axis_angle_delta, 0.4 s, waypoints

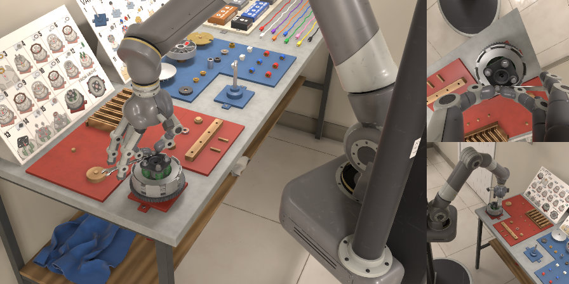R 477 279 110, 1 -2 -100, 6 100 -2, 8, tips 0 -17 159, 30 95 176, 0 14 161, -30 94 176. Base. Camera -366 689 862, 65 -45 -61, -57 -82 1

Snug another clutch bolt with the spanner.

position: 0.0 0.0 0.0; rotation: 0.70 0.13 -0.70 0.7; gripper: 0.8; thumb: 0.0 -0.2 0.0; index: 0.0 0.0 0.0; middle: 0.0 0.1 0.0; ring: 0.0 0.0 0.0
base: 0.0 0.0 0.0
